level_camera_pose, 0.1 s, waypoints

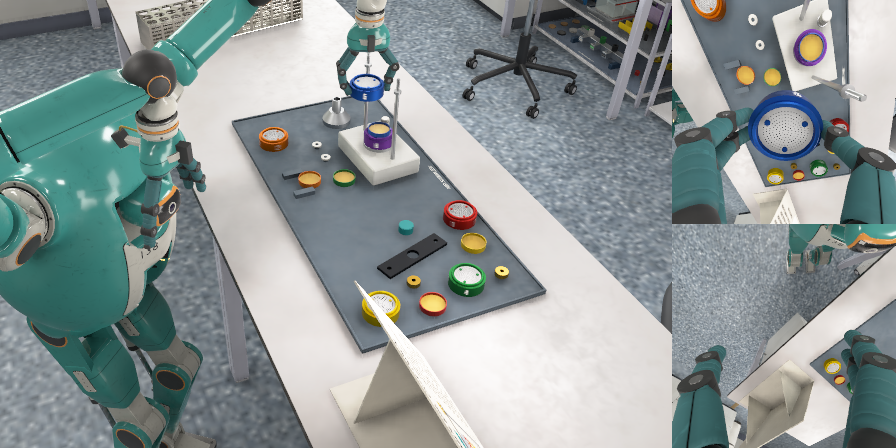R -247 741 895, 0 100 0, 32 0 95, 126, tips 0 -75 146, 12 74 147, -12 74 147. L 76 823 1424, -1 100 -1, 99 1 11, 68, tips 0 45 145, 12 -40 146, -12 -40 146. Base. Camera 1108, 1 65 76, 100 -1 0
R438685474500600500532500595126t500500500i500500500m500500500 L519706606499600499599501511068t500500500i500500500m500500500 B500500500

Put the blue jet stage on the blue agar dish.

L519703621498600500599502511054t500484498i500513498m500513499
